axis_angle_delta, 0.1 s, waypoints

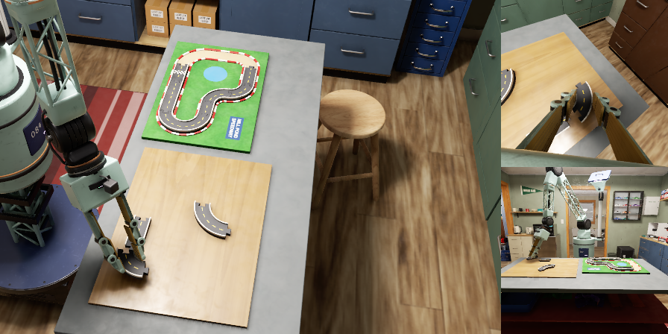R 565 -455 70, 39 -34 -85, -65 -76 1, 44. Camera 903 -1192 1262, -6 67 -74, 99 14 5

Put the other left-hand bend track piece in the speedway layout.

position: 0.6 2.5 0.6; rotation: 0.08 0.02 1.00 5.3; gripper: 3.4
